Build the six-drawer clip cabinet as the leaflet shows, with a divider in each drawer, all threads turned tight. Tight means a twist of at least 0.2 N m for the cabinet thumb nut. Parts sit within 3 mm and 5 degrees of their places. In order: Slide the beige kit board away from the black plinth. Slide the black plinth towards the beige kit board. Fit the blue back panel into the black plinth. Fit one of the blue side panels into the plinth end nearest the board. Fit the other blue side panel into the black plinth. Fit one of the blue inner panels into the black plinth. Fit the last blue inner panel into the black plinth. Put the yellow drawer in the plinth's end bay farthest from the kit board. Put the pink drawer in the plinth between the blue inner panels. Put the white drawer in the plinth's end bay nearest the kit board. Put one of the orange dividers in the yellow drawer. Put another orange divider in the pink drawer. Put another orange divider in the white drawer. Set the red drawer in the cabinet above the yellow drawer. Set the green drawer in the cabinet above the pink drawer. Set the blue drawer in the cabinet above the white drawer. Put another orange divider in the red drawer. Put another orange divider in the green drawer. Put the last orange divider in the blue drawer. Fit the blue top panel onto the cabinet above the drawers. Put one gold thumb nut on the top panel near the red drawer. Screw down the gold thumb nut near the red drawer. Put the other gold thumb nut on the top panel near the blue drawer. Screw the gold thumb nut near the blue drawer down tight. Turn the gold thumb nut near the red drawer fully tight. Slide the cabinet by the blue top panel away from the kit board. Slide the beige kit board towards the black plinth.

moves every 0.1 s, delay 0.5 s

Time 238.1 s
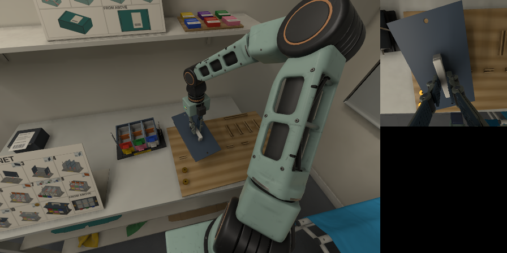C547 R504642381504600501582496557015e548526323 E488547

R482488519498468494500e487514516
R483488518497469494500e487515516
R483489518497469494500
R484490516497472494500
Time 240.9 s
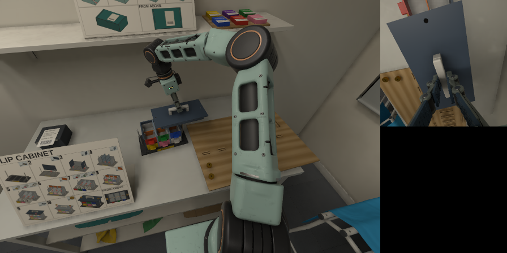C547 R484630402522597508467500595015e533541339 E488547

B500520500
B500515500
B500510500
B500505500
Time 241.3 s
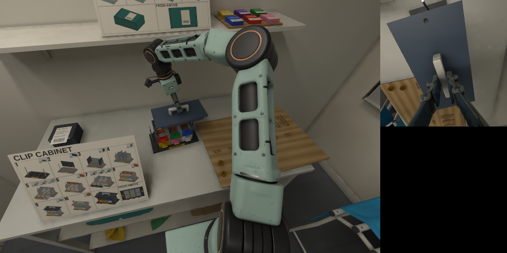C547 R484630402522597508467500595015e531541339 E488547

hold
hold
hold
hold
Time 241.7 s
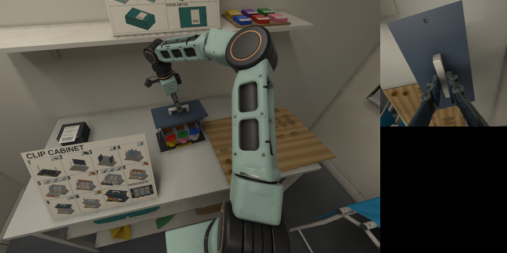C547 R484630402522597508467500595015e533541339 E488547

R500499498
R504502491
R507505482
R510507474
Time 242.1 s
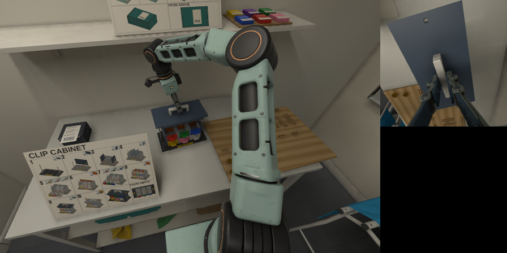C547 R484630402522597508467500595015e533541339 E488547

R510507470
R510507473
R508505479e509493493
R504503488
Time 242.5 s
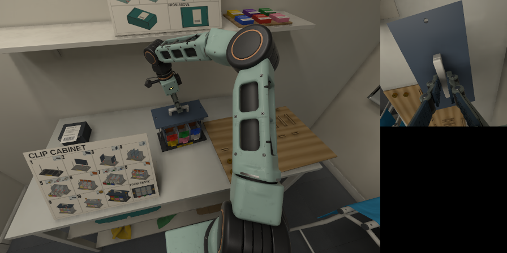C547 R486632398522597508467500595015e535538337 E488547

R501500496
hold
hold
R498501509
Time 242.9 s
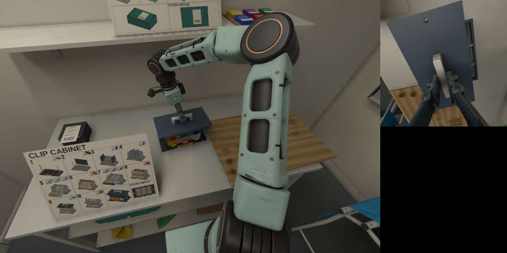C547 R490635388522597508467499595015e540533333 E488547

R494503519
R491505529
R489507533
R492510526
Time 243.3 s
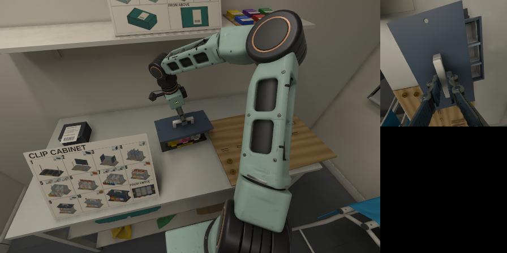C547 R490636386522597508467500595015e540533332 E488547

R495511516
R498506506
hold
R500499499
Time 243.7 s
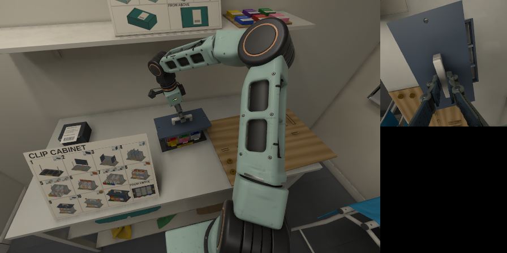C547 R488638395522597507468501595015e535540339 E488547

hold
hold
R500501500
R500503500
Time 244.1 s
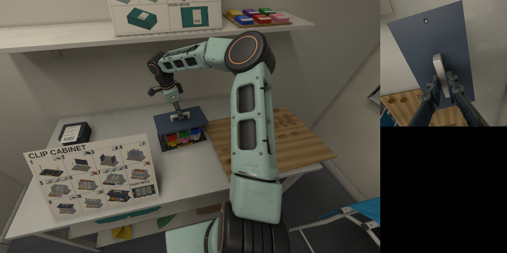C547 R486641401522597508467500595015e533544341 E488547

R500504500e501505503
R500504500
R500504500
R500504500
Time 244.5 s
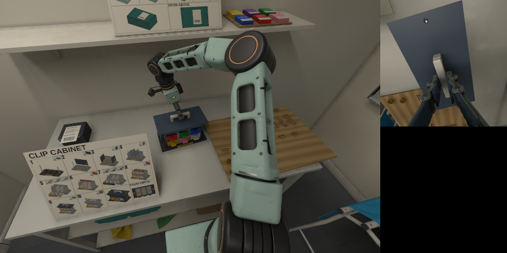C547 R486642401522597508467500595015e533544341 E488547

R500504500
R500504500500500500500
R500504500
R500504500
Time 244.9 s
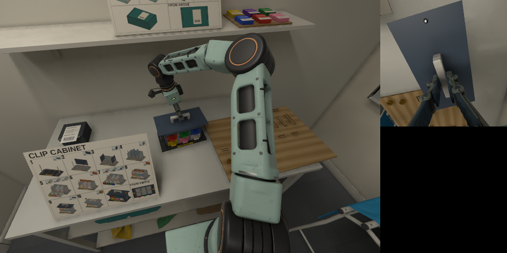C547 R486644401522597508467500595015e533545342 E488547

R500504500
R499504500
hold
R500499500
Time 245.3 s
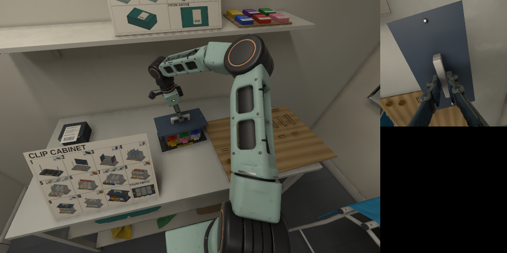C547 R486646401522597508467500595015e533546343 E488547

hold
hold
hold
hold
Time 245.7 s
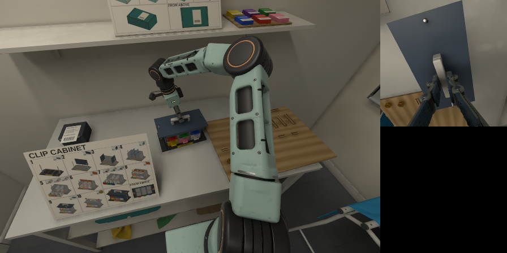C547 R486647402522597508467500595015e533547343 E488547

hold
R500500500500500500515
hold
hold
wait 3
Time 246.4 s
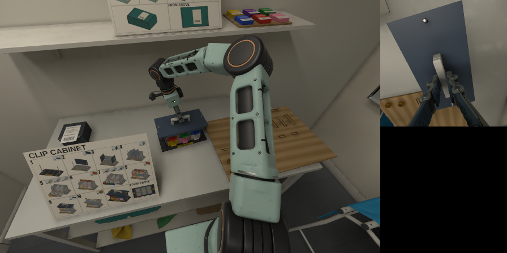C547 R486647401522597508467500595015e533546343 E488547

R500489500
R501477499500500500514
R507465495501504501500
R516464489501509502500
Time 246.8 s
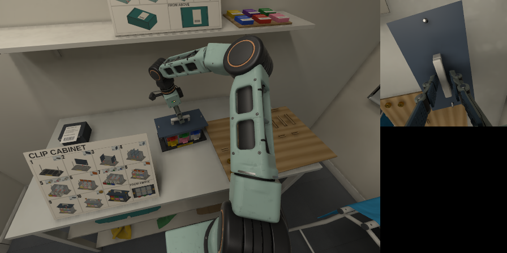C547 R486647401522597508467500595030e533546343 E488547

R530485480502515504500e529476478
R542511472502521506500e537481477
R547525469502524506500e537484476
R546526469502524506500
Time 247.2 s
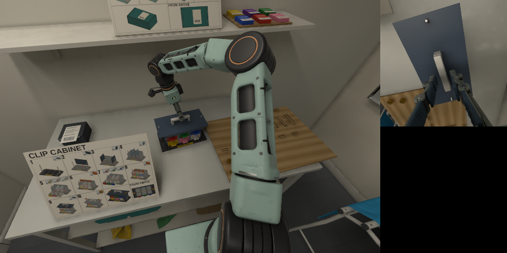C547 R488636400522597508471498596044e534541340 E488547

R546527468501524506500
R546527468500524506500
R546527469500524506500
R547527469500524505500e526496479
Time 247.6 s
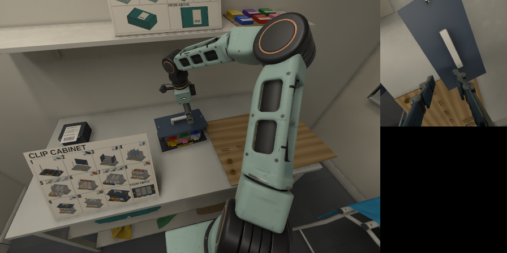C547 R505640388516599506502493600044e548532329 E488547

R547527468499525505500
R544527470499524505500
R542528471499522505500
R536528476499519504500
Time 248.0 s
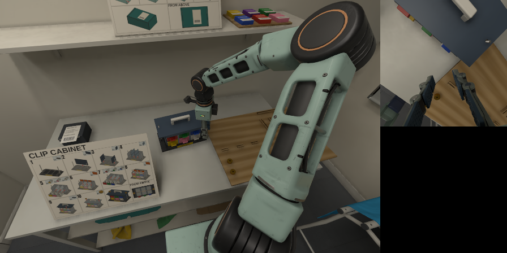C547 R526652374508600503539494592044e560527319 E488547

R523527484499512502500
R511523492499505500500
R503513498
hold
